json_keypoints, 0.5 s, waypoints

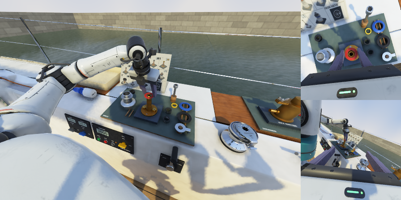R 258 -301 275, 49 87 -7, 86 -46 21, 128. L 514 293 165, 36 4 -93, 12 -99 0, 52. Base. Head 33 40. Camera 141 46 494, 64 41 -65, 54 -84 0
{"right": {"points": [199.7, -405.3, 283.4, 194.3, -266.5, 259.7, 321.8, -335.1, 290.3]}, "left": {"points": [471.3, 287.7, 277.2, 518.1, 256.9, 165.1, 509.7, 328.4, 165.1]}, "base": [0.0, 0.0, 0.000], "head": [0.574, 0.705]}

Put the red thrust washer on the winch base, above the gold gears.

{"right": {"points": [199.7, -405.4, 283.3, 194.3, -266.6, 259.7, 321.8, -335.2, 290.2]}, "left": {"points": [471.3, 287.6, 237.8, 517.9, 259.6, 125.8, 510.2, 325.3, 125.7]}, "head": [0.572, 0.705]}
